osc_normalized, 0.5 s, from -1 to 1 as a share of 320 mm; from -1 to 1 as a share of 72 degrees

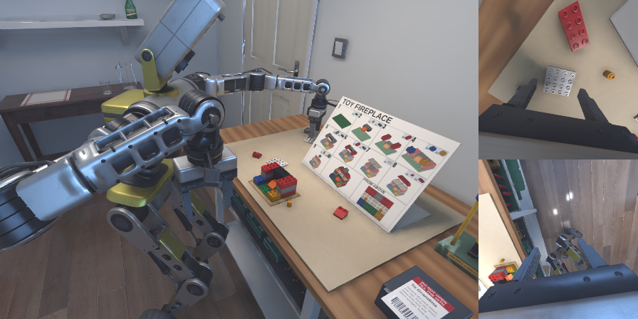R 290 -320 223, 0 0 -100, -77 -64 0, 73. L 538 462 61, -1 0 -100, -35 -94 1, 80. Base. Camera 442 -704 588, -19 83 -52, 97 23 1

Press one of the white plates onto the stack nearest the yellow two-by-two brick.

[0.000, 0.000, 0.000, 0.000, 0.000, 0.000, -0.32, 0.002, 0.002, -0.006, -0.001, 0.001, 0.007, -0.45, 0.000, 0.000, 0.000]
